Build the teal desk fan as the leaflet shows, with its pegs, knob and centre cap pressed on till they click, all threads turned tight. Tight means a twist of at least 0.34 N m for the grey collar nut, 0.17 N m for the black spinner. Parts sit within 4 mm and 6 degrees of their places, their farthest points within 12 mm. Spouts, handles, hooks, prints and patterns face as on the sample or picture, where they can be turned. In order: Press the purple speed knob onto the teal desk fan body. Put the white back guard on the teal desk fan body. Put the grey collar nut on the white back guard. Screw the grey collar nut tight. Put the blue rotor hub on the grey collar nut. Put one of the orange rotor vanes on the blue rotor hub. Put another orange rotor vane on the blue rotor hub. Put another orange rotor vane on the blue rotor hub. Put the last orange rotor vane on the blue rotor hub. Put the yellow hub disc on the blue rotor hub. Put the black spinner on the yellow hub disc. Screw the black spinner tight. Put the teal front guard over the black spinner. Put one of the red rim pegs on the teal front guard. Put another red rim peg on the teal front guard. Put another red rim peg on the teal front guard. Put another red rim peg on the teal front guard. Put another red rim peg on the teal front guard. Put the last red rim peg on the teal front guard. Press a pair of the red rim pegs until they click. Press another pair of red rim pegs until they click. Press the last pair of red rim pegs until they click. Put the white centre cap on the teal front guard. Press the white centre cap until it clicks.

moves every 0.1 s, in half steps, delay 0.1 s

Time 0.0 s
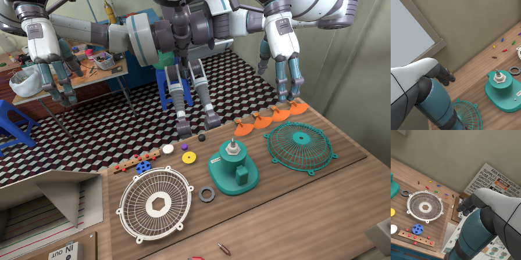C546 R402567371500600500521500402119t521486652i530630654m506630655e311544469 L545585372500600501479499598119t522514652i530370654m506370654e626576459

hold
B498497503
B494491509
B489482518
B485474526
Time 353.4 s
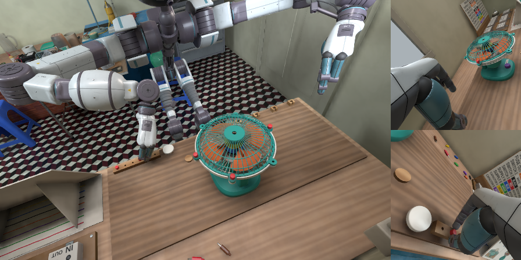C546 R429651364464593491507493400005t521539653i524574655m509555593e335575395 L586597379492599485541517590038t522482653i522402655m509446592e619573518

Ri500496500
Ri500495500
Ri500494500
Rt500504499i500497499
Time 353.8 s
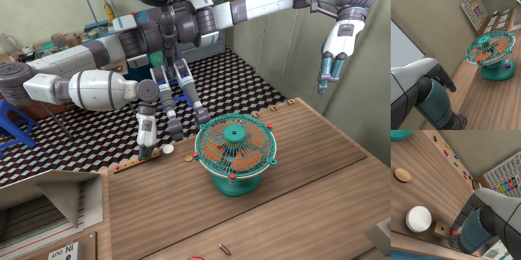C546 R429651364464593491507493400004t521538653i524570656m509555593e335575395 L586597379492599485541517590038t522482653i522402655m509446592e619573518

Rt501508498i501493497m500499497
Rt501513497i502489495m500499496
R500500502t501514496i502486494
R500494500t501511497i502488496m500500496
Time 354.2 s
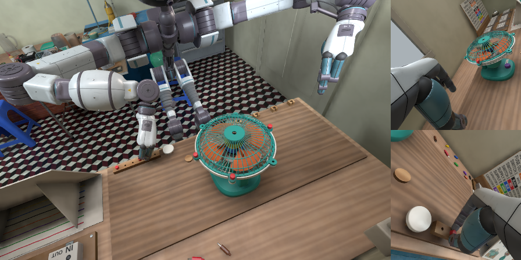C546 R429651364464593491507493400000t521541653i524569655m509554590e335575395 L586597379492599485541517590038t522482653i522402655m509446592e619573518

R500486500t501506499i501492498m500500496e496486504
R500478500t501504499i501494498m500500496
R500472500t501505499m500500496
R500470500m500500496
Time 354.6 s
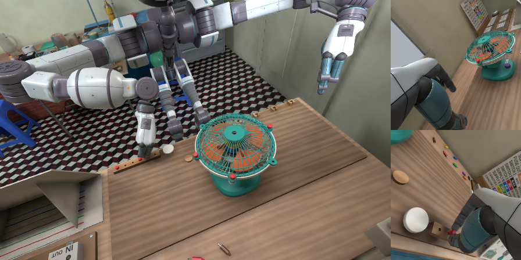C546 R429648364464593491507493400001t521540653i524569655m509554586e335573395 L586597379492599485541517590038t522482653i522402655m509446592e619573518

R500474500m500500496
R500484500
Rm500501498
R500498500
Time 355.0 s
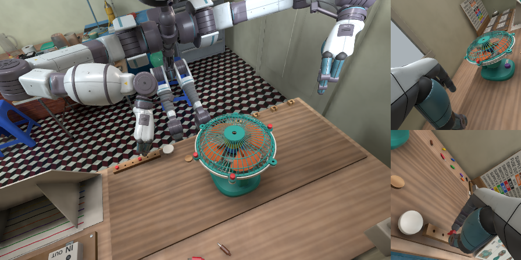C546 R429644364464593491507493400001t521540653i524569655m509554581e334571396 L586597379492599485541517589038t522482653i522402655m509446592e619573518

hold
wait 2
R513486495502492500500
R527470491502482500500
R548446483500466500500t501507498m500500499e504472504
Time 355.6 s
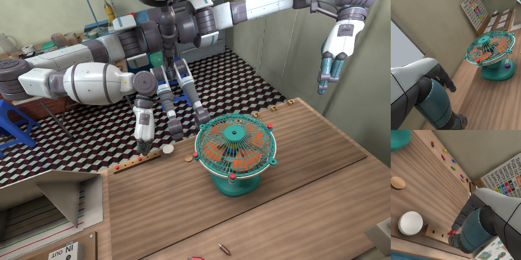C546 R431642364464593491510494401001t521540653i524569655m509555581e334571396 L586597379492599485541517590038t522482653i522402655m509446592e619573518

R561430481500456500500t501506498e499466508
R571418476502448500500t501507498
R573416474502446500500t501508498i501492498e500492502
R574414472502446500500t501510498i501491497m500501499e502498498
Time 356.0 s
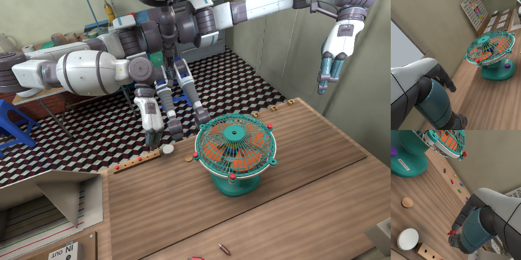C546 R441630360467593482535495407001t521541653i524569655m509555580e336565397 L586597379492599485541517590038t522482653i522402655m509446592e619573518

R570416471502446498500t502511497i502489496e504492500
R571416474502446498500t502512497i502487496
R573414474500446498500t502513496i502486495
R573414474500446500500e524500485
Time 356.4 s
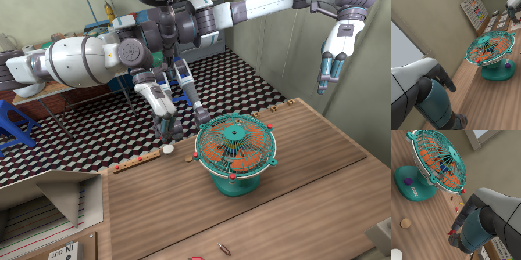C546 R458611354476593471570496429001t521541653i524569655m509556579e337563396 L586597379492599485541517590038t522482653i522402655m509446592e619573518

R572414472500446500500e528504481
R574420470502446500500
R578422468502444500500
R586436465502442500500
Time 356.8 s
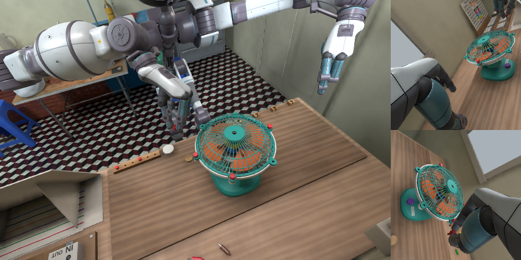C546 R473594348487593465591497460001t521541653i524569655m509556579e344561393 L586597379493599485541517590038t522482653i522402655m509446592e619573518

R593454464500440500500
R601480461500440500500e587508459
R603498457500442502500
R603514457500444502500
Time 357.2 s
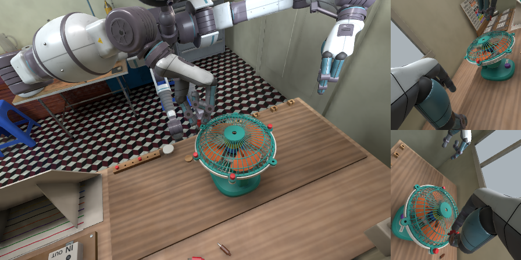C546 R493586340502593463600498500001t521541653i525569655m509556579e358561386 L586597379493599485541517590038t522482653i522402655m509446592e619573518

R603524459498446500500
R603528459498446500500
R603528457498446502500e632536470
R603528457498446502500e641532479
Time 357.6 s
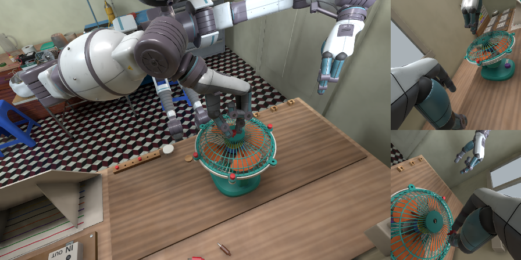C546 R511589333513593465595499532001t521541653i525569655m509556579e380568378 L586597379493599485541517590038t522482653i522402655m509446592e619573518

R601530459498448502500e648524490
R588540465498456502500
R569548473498466502500
R536554484498482500500
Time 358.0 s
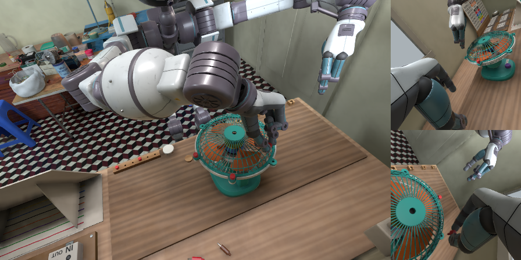C546 R533597325525593473575499566001t521541653i525569655m509556579e410574375 L586597379492599485541517590038t522482653i522402655m509446592e619573518

R513544493496494500500
R496528498
R496508500498500500500t502509497i502492497
R498500500t502506499i501495499
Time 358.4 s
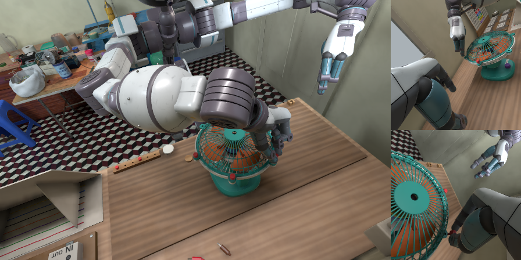C546 R536605323526593473572500570001t521541653i525569655m509556579e417579375 L586597379492599485541517589038t522482653i522402655m509446592e619573518

Rt501506499
hold
Rt501505499i501493498m500500501
hold
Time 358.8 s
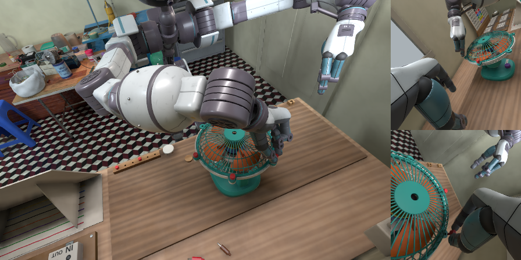C546 R536605323526593473572500570001t522541653i525570656m509556579e417579375 L586597379492599485541517590038t522482653i522402655m509446592e619573518

R500498500
R500498500
hold
hold
R500506500504500498500
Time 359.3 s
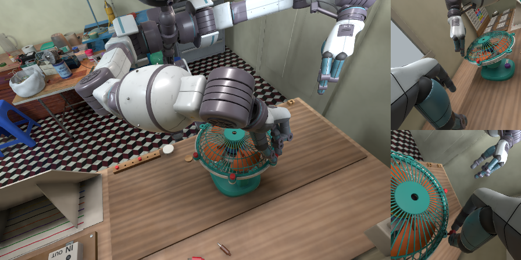C546 R536604323526593473572500570001t522541653i525570656m509556580e417579375 L586597379492599485541517590038t522482653i522402655m509446592e619573518

R500512502506498497500
R500518500
R500516500
R500516500e494504499
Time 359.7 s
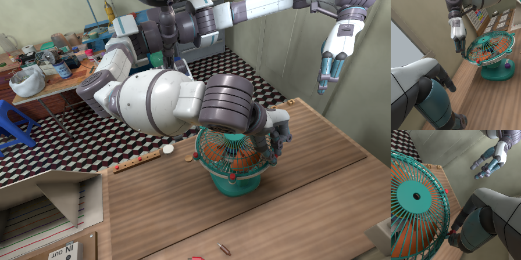C546 R536606323528593475571497570001t522541653i525570656m509556580e417581375 L586597379492599485541517590038t522482653i522402655m509446592e619573518

R500516502e490504501
R500514500t501507498i501493497
R500510498t502509498i501491497m500500499
Rt502510497i501490496
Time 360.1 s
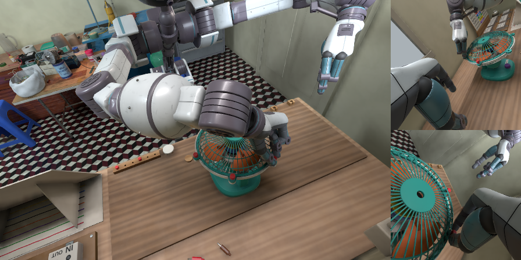C546 R536608324528593475571497570001t521541653i525569655m509556580e416582374 L586596380492599485541517589038t522482653i522402655m509446592e619573518

Rt503511497i502488496
Rt503512496i502487495
Rt501506498i501494498
Rt500499500i500501500
hold
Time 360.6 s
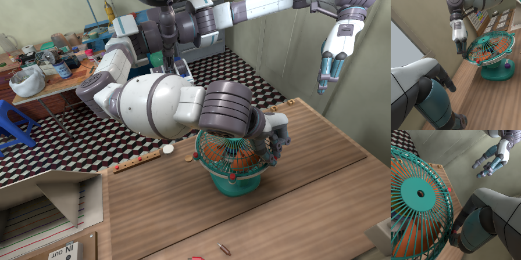C546 R536609324528593475571497570001t521542653i524569655m509556579e416582374 L586597379492599485541517589038t522482653i522402655m509446592e619573518

Rt500499500i500501500
Rt501499500
Rt501499500i500501500
Rt500495500i499504500
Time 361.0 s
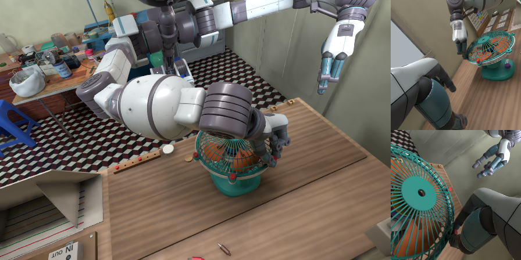C546 R536609323528593475571497570003t520540653i524571655m509556579e416582374 L586597379492599485541517590038t522482653i522402655m509446592e619573518

Rt500495500i499505499
Rt500497500i499504500m500500502
Rt501500500i500504500m500501505
R500494500t501502500m500500506
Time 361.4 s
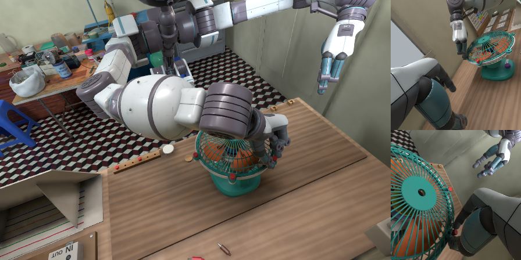C546 R536609323528593475571497570010t520535653i524576655m509556579e416582374 L586597379492599485541517589038t522482653i522402655m509446592e619573518

R500486500t501503501i500501500m500498509
R500472500m500499505
R500458500
R500452500m500500503
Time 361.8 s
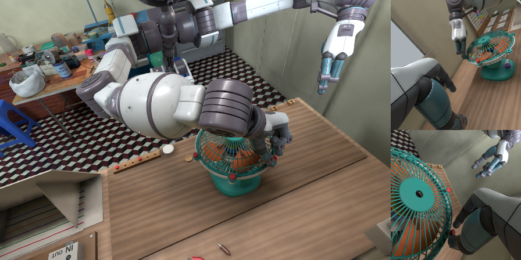C546 R536607323528593475571497570008t521538653i524578655m509555588e416581375 L586597379492599485541517590038t522482653i522402655m509446592e619573518

R500456500m500500503
R500472500e504480504
R500486500m500500502
hold
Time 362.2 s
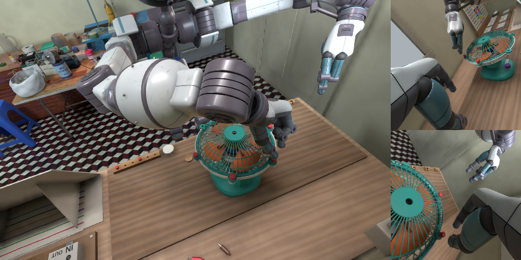C546 R536599323528593475571497570007t521539654i524578655m509555591e418577375 L586597379492599485541517590038t522482653i522402655m509446592e619573518

Rm500499502
hold
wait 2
R502500500
hold
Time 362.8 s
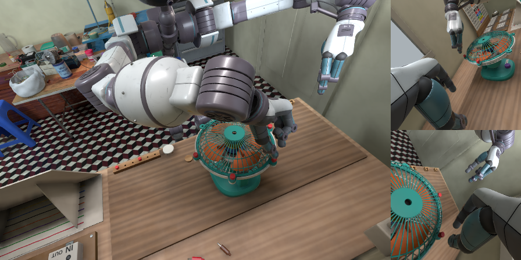C546 R536598323528593475571497570007t521538654i524578655m509554593e418576375 L586597379492599485541517590038t522482653i522402655m509446592e619573518

hold
hold
R485496506500508498500t500499500i500501500
R464490514500518498500t500497500i499503500
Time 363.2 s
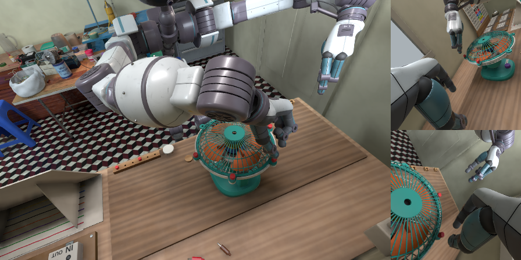C546 R536598323528593475571497570007t521538654i524578655m509554593e418576375 L586597379492599485541517590038t522482653i522402655m509446592e619573518

R433482523500532498500
R410476530500544498500e357480500
R398474535500550498500e346466511
R395474539502552498500e353462520
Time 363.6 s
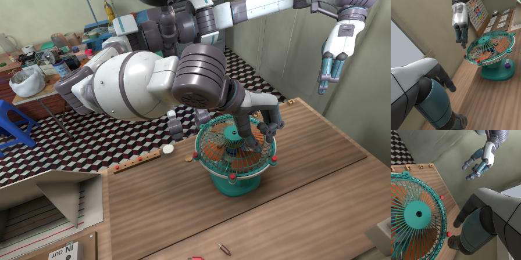C546 R525595327523593470584497555011t521536654i523580655m509554593e399575374 L586597379492599485541517589038t522482653i522402655m509446592e619573518

R397474539502552498500e366462529
R397476537502552498500e375460537
R398476535502552498500
R398476535502554498500
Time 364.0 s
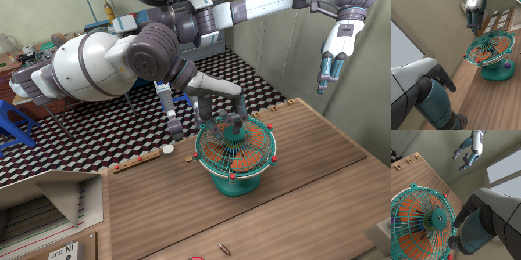C546 R504591335511593464598496521011t521536654i523581655m509554593e371567380 L586597379492599485541517590038t522482653i522402655m509446592e619573518

R395490537502556500500
R398502535502556500500e410478546
R402522533502558500500e419488543
R406540530500558500500e429498538
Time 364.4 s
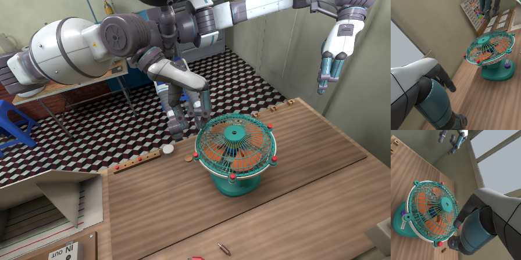C546 R483588342498593463598495483011t521536654i523581655m509554593e351561389 L586597379492599485541517589038t522482653i522402655m509446592e619573518

R410558528500556500500e440510532
R417568527500554500500e451512527
R421574525500554500500
R423574526500554500500
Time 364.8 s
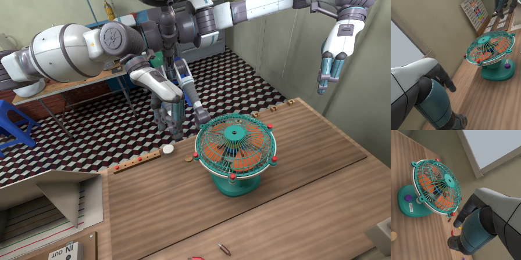C546 R464599348485593467585495447011t521536654i523581655m509554593e338563396 L586597379492599485541517589038t522482653i522402655m509446592e619573518

R421576525500554500500
R421574525500554502500
R419576523500554502500e479520510
R421576523500552502500e485516508
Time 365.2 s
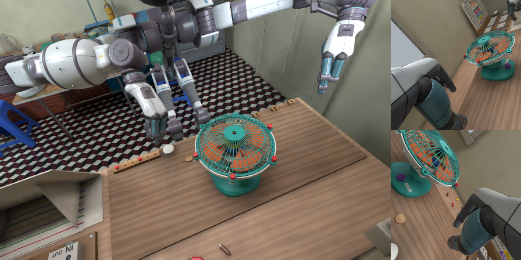C546 R447613354475593474560494420011t521536654i523581655m509554593e331568399 L586597379492599485541517589038t522482653i522402655m509446592e619573518

R421576523500552502500
R423574524502552502500
R427576522502550502500
R436574517500542502500
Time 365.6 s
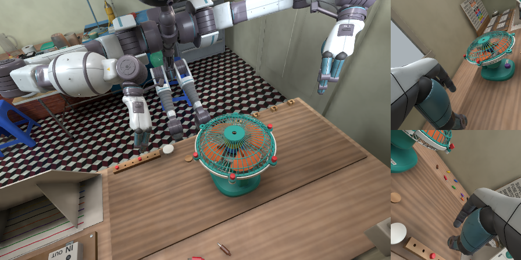C546 R431628359467593484528493404011t521536654i523581655m509554593e327573402 L586597379492599485541517589038t522482653i522402655m509446592e619573518

R460566512500526502500e500520498
R483552504502512502500
R498528500
R502512500
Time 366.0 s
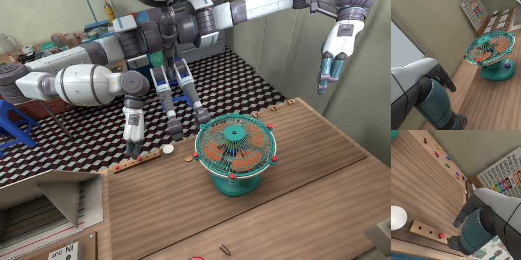C546 R422641362465593491508493401011t521536654i523581655m509554593e325578402 L586597379492599485541517590038t522482653i522402655m509446592e619573518

hold
hold
hold
R500510498
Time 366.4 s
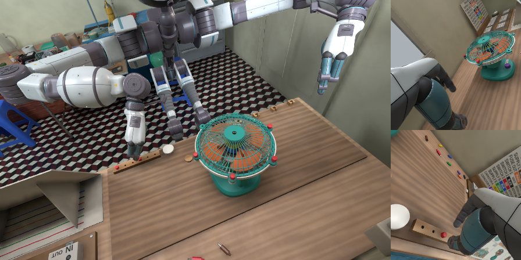C546 R422643362464593492507494400011t521536654i523581655m509554593e326578401 L586597379492599485541517589038t522482653i522402655m509446592e619573518

R498522498
R498530498500500502500
R498530500
R500528500
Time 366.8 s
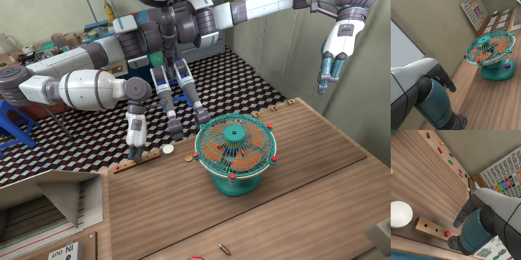C546 R422647362463593492507494400011t521536654i523581655m509554593e326580401 L586597379492599485541517590038t522482653i522402655m509446592e619573518

R500526502
R500516500
hold
hold
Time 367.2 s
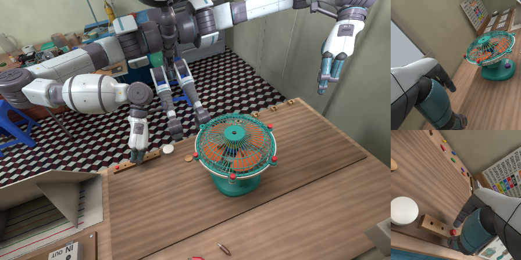C546 R422651362463593491507494400011t521536654i523581655m509554593e327582400 L586597379492599485541517590038t522482653i522402655m509446592e619573518

hold
Rt500506500i500496500
Rt500507500i501495500
Rt500507500i501494500
Rt500507499i501494500
Rt500507499i500495500
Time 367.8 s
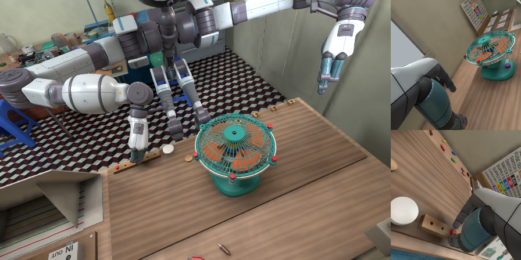C546 R422651362463593491507494400004t521541654i524576655m509554593e327582400 L586597379492599485541517589038t522482653i522402655m509446592e619573518

Rt500506499i500495500
Rt501504499i500496499
Rt502508497i502491497m500500497
Rt502514495i502486494m500499496
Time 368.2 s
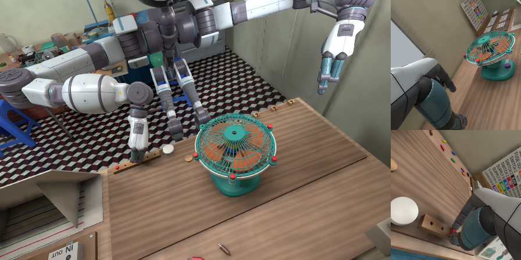C546 R422651362463593491507494400000t520544654i524573656m509554593e327582400 L586597379492599485541517589038t522482653i522402655m509446592e619573518

Rt502515495
R500496500t502515495i502487495m500500496
R500490500i502487496m500500496
R500482500m500500496
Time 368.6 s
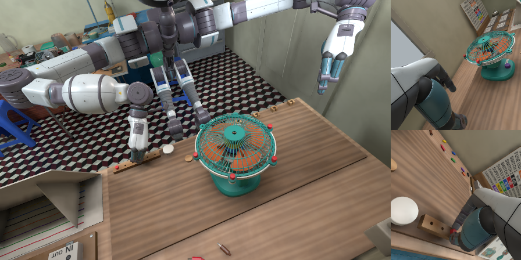C546 R422651362463593492507494400000t520544653i524571654m509553589e327582400 L586597379492599485541517590038t522482653i522402655m509446592e619573518

R500476500m500500496e500484502
R500472500
R500470500t503514496m500500496
R500478500
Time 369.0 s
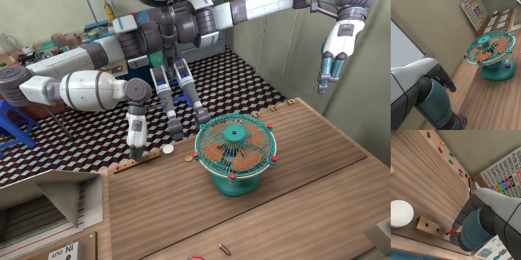C546 R422646362463593491507494400000t520545653i524572655m509554584e326580401 L586596379492599485541517589038t522482653i522402655m509446592e619573518

Rm500500497
hold
R500500500m500501498
hold
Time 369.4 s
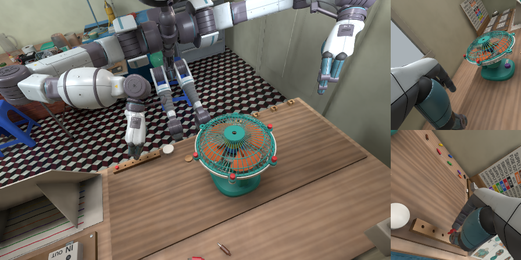C546 R422643362463593491507494400000t520545653i524572655m509554580e326579401 L586597379492599485541517590038t522482653i522402655m509446592e619573518

R502498500500498500500
R514490502500486500500m500501499
R528480501500472498500
R546468503500454498500
R556460504500442498500e484486518
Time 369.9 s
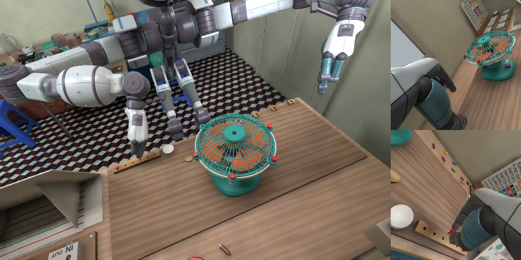C546 R426641362465593487520494402000t521545653i524572655m509555579e325578402 L586597379492599485541517589038t522482653i522402655m509446592e619573518

R562452505500436498500e482484520
R564452503500434498500e480488520
R564454503502434498500e480490518
R564454501502432496500
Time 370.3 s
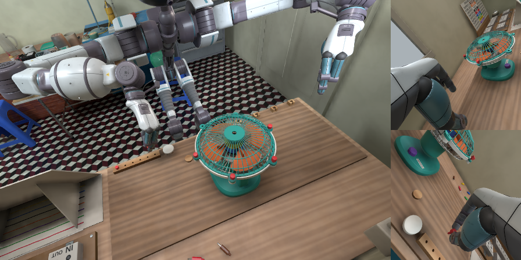C546 R439632362474593474559494420000t521545653i524572655m509556579e323576405 L586597379492599485541517589038t522482653i522402655m509446592e619572518

R562452501502432496500
R562452501500434496500
R562452501500434496500
R562452501502434496500e513484493
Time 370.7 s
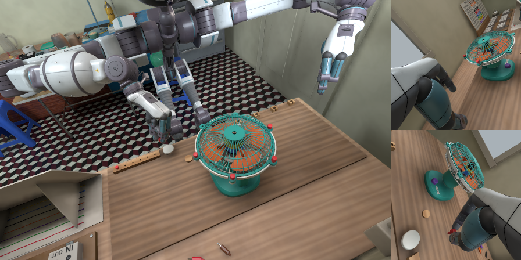C546 R452622362489593465588494454000t521545653i524572655m509556579e321574406 L586596379492599485541517589038t522482653i522402655m509446592e619573518

R563452499502434498500e520480486
R563452497502434498500e531482477
R565454497502432498500
R565454497502434498500
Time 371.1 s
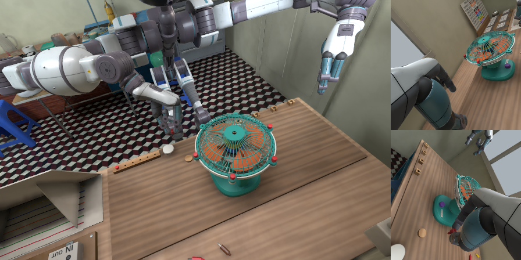C546 R465613362505593465600494497000t521545653i524572655m509556579e325571403 L586596379492599485541517590038t522482653i522402655m509446592e619572518

R565454497502434498500
R565452497504434498500
R565454497504434498500e587504445
R565458497502436500500e593504446
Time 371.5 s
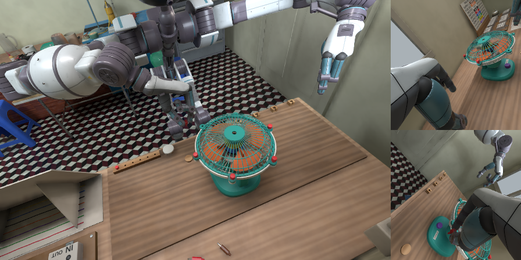C546 R478603362521594472591492542000t521545653i524572655m509556579e337571394 L586597379493599485541517590038t522482653i522402655m509446592e619572518

R557478496502444500500e586508453
R545502497502454500500e575512462
R524526499500474500500
R510534499500490500500
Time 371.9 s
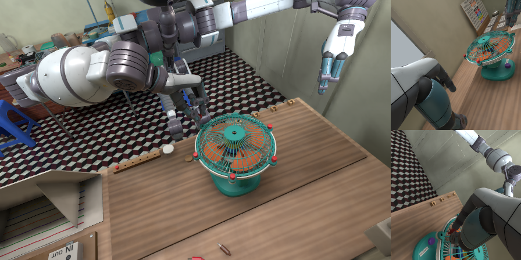C546 R489600361530594482570491571000t521545653i524572655m509556579e354572385 L586597379492599485541517590038t522482653i522402655m509446592e619572518

R500526500
hold
hold
hold
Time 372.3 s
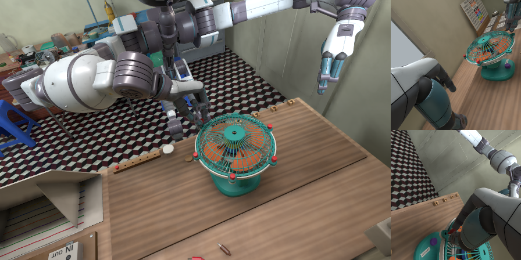C546 R489604361530594483569491572000t521545653i524572655m509556579e355575384 L586596379492599485541517589038t522482653i522402655m509446592e619573518

hold
R500506500498500500500
R498514502
R498516502
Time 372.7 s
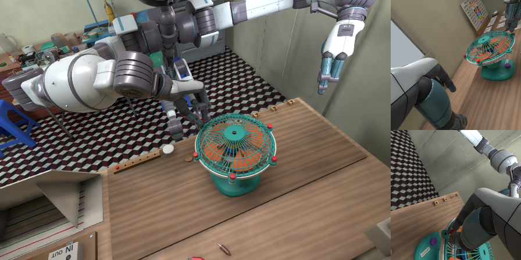C546 R489605361530594482569492572000t521545653i524572655m509556579e355575384 L586597379492599485541517589038t522482653i522402655m509446592e619573518

R500516502
R502516500
R500518500
hold
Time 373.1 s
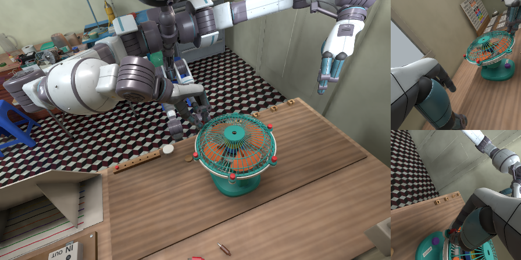C546 R489608362530594482569492572000t520545653i524572655m509556579e355577384 L586597379492599485541517589038t522482653i522402655m509446592e619573518

hold
R500506498
hold
hold
